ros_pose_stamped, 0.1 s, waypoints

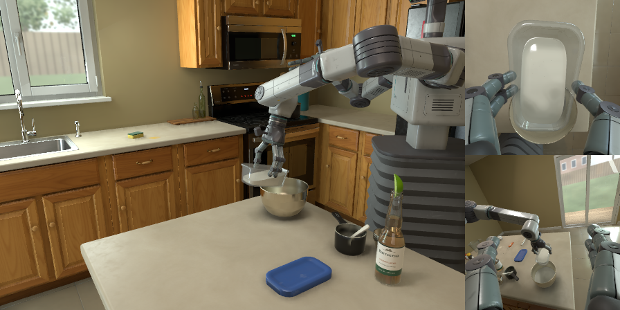R 422 -38 517, 50 86 -8, 85 -50 -17, 126, tips 0 -75 146, 12 74 147, -12 74 147. L 541 298 184, 22 21 -95, 67 -74 0, 81, tips 0 53 145, 12 -46 147, -12 -45 147. Camera 395 1434 553, 21 -94 -27, -98 -22 -2
right_pose: {position: {x: 0.4222, y: -0.0381, z: 0.5172}, orientation: {x: -0.665, y: -0.312, z: -0.556, w: 0.389}}
right_gripper: {position: 0.1261}
right_thumb: {thumb_x: 0.0000, thumb_y: -0.0749, thumb_z: 0.1456}
right_index: {index_x: 0.0115, index_y: 0.0736, index_z: 0.1467}
right_middle: {middle_x: -0.0115, middle_y: 0.0736, middle_z: 0.1467}
left_pose: {position: {x: 0.5410, y: 0.2985, z: 0.1840}, orientation: {x: -0.922, y: -0.355, z: -0.142, w: 0.057}}
left_gripper: {position: 0.0814}
left_thumb: {thumb_x: 0.0000, thumb_y: 0.0530, thumb_z: 0.1454}
left_index: {index_x: 0.0115, index_y: -0.0461, index_z: 0.1465}
left_middle: {middle_x: -0.0115, middle_y: -0.0451, middle_z: 0.1466}

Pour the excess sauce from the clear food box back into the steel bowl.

right_pose: {position: {x: 0.4222, y: -0.0376, z: 0.5170}, orientation: {x: -0.665, y: -0.312, z: -0.556, w: 0.389}}
left_pose: {position: {x: 0.5381, y: 0.2886, z: 0.1839}, orientation: {x: -0.921, y: -0.355, z: -0.148, w: 0.056}}
left_gripper: {position: 0.0664}
left_thumb: {thumb_x: 0.0000, thumb_y: 0.0370, thumb_z: 0.1453}
left_index: {index_x: 0.0115, index_y: -0.0343, index_z: 0.1463}
left_middle: {middle_x: -0.0115, middle_y: -0.0348, middle_z: 0.1465}
